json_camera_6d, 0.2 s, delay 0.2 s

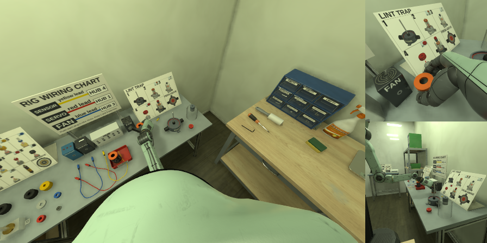R -322 40 974, -64 15 76, 47 -70 54, 49, tips 20 19 149, 31 86 150, 9 89 150, -13 48 77. Camera 867, 0 -60 -80
{"arm": {"position": [-0.322, 0.040, 0.974], "rotation": [-0.614, -0.693, -0.376, 0.467, -0.704, 0.535], "gripper": 0.049, "thumb": [0.020, 0.019, 0.149], "index": [0.031, 0.086, 0.150], "middle": [0.009, 0.089, 0.150], "ring": [-0.013, 0.048, 0.077]}}

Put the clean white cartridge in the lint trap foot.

{"arm": {"position": [-0.301, 0.009, 0.940], "rotation": [-0.596, -0.719, -0.357, 0.513, -0.683, 0.520], "gripper": 0.034, "thumb": [0.021, 0.031, 0.147], "index": [0.030, 0.081, 0.149], "middle": [0.008, 0.081, 0.148], "ring": [-0.013, 0.049, 0.072]}}
